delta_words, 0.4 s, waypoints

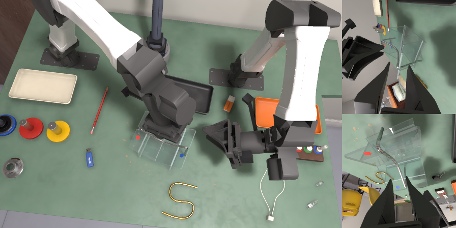R 13 644 213, 32 91 -28, 53 7 85, 28. L 143 647 214, -89 45 2, 43 86 -27, 36. Camera 1619, 6 92 38, 100 -6 0

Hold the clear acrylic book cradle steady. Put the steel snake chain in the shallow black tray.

R left 2 up 2 away 1 tipleft 1 L left 45 down 30 away 3 tipaway 7 cw 1 tipright 2
